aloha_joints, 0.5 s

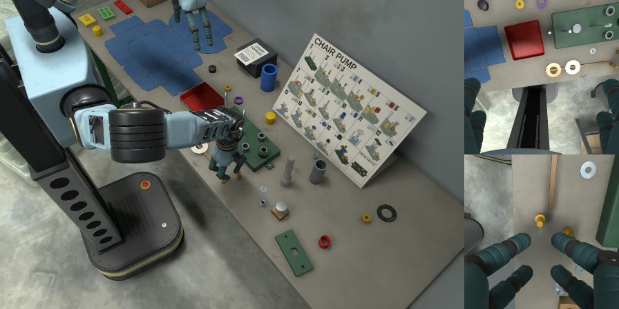R joints -12 132 -11 128 114 -48 16, 354 -357 98, 0 0 -100, 97 23 0, 18, tips 19 -18 131, 19 17 131, -19 17 131, -19 -17 131. L joints 134 -1 -101 67 -45 98 -23, 407 -64 375, 0 0 -100, 0 -100 0, 112, tips 19 66 131, 19 -66 131, -19 -66 131, -19 66 131. Torso joints 677. Base. Camera 103 -843 999, 27 49 -83, 88 -48 0
[2.345, -0.015, -1.754, 1.170, -0.788, 1.714, -0.401, 1.00, 0.019, 0.066, 0.131, 0.019, -0.066, 0.131, -0.019, -0.066, 0.131, -0.019, 0.066, 0.131, -0.208, 2.297, -0.192, 2.227, 1.992, -0.840, 0.272, 0.16, 0.019, -0.018, 0.131, 0.019, 0.017, 0.131, -0.019, 0.017, 0.131, -0.019, -0.017, 0.131, 0.677, 0.000, 0.000, 0.000]

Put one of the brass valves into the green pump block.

[2.345, -0.015, -1.754, 1.171, -0.788, 1.714, -0.400, 1.00, 0.019, 0.066, 0.131, 0.019, -0.066, 0.131, -0.019, -0.066, 0.131, -0.019, 0.066, 0.131, -0.316, 2.295, -0.175, 2.212, 1.937, -0.766, 0.390, 0.17, 0.019, -0.018, 0.131, 0.019, 0.017, 0.131, -0.019, 0.017, 0.131, -0.019, -0.017, 0.131, 0.677, 0.000, 0.000, 0.000]
